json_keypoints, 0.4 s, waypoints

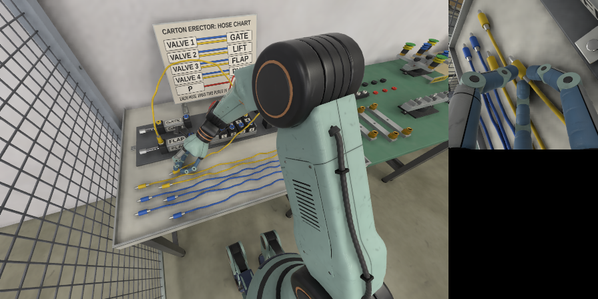R 406 255 17, -20 70 -68, 20 -66 -73, 12, tips 0 -16 147, 12 6 146, -11 6 146. Base. Head -17 53. Camera 52 188 553, 58 -18 -80, -29 -96 0
{"arm": {"points": [430.1, 170.9, 99.2, 402.5, 265.5, 28.9, 408.9, 244.3, 5.3], "thumb": [0.0, -15.9, 146.7], "index": [12.0, 6.2, 146.2], "middle": [-11.3, 6.3, 146.0]}, "base": [0.0, 0.0, 0.000], "head": [-0.297, 0.923]}

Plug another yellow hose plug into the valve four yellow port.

{"arm": {"points": [430.1, 171.1, 98.9, 403.7, 261.7, 24.1, 407.7, 248.6, 9.5], "thumb": [0.0, -17.5, 146.7], "index": [-0.8, 1.0, 140.2], "middle": [6.8, -2.2, 135.8]}, "base": [-0.1, 0.0, 0.000]}
